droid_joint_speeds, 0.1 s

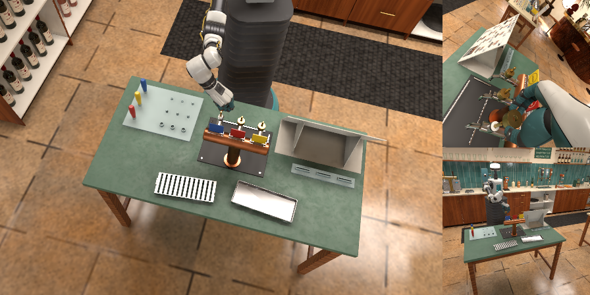R joints 59 13 66 43 -106 -51, 620 -249 308, 0 0 -100, 50 87 0, 24, tips 15 26 124, 23 65 126, 6 65 125, -10 42 56, -22 41 51. Torso joints 437. Base. Camera 1432 -407 1552, -45 10 -89, 10 99 6

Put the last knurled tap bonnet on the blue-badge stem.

[0.13, -0.01, -0.39, 0.06, -0.04, -0.49, 0.90, 0.000, 0.000, 0.000, 0.000, 0.000, 0.000, 0.000, 0.000, 0.000, 0.000, 0.000, 0.000, 0.000, 0.000, 0.000, 0.000, 0.000, 0.000, 0.00]
